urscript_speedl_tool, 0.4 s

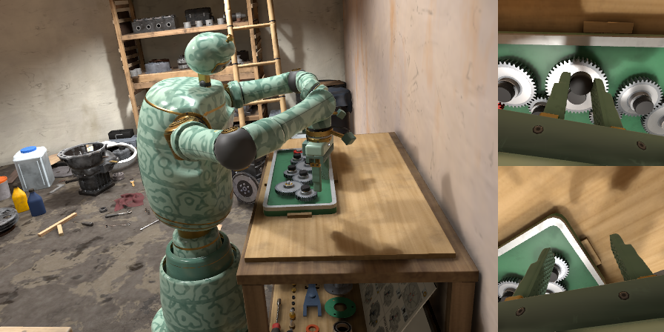R 145 487 1080, -1 100 0, -41 0 -91, 70. L 177 520 1386, 0 100 1, -33 1 -94, 27. Base. Camera 617, -4 36 93, 99 11 0

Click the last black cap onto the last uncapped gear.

speedl(in_tool([0.004, 0.003, -0.001, 0.01, -0.01, 0.01]), a=5) # right
rq_move(93) # right
speedl(in_tool([-0.068, 0.226, 0.001, -0.01, 0.01, 0.15]), a=5) # left
rq_move(255) # left
set_base([0.000, 0.000, 0.000])
